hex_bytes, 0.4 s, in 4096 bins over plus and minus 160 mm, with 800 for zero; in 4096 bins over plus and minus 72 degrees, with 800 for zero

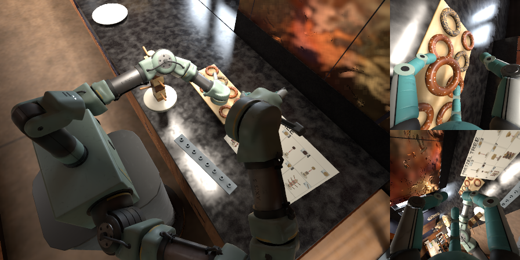R 189 460 350, 37 64 68, -74 64 -20, 33, tips 0 -25 146, 21 12 147, -21 13 147. L 113 888 779, -1 64 77, -9 -76 64, 92, tips 0 61 147, 46 -22 147, -46 -21 147. Base. Camera 1888, 1 87 50, 100 -1 0

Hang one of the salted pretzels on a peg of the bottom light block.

7F8802801800800800C4B800800800800800800800800800A26C558219FD74E6FC752800800800800800800800800800800800800
